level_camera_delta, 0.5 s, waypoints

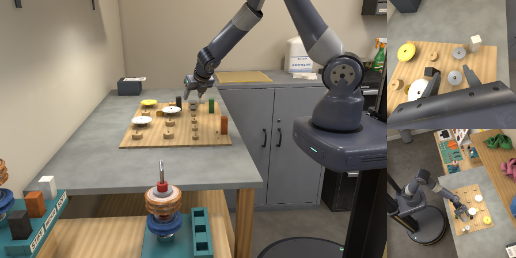R -9 330 1261, -28 77 58, 90 0 44, 56. Base. Camera 1302, -1 36 93, 100 2 0

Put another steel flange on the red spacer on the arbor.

R500539498 B500500500
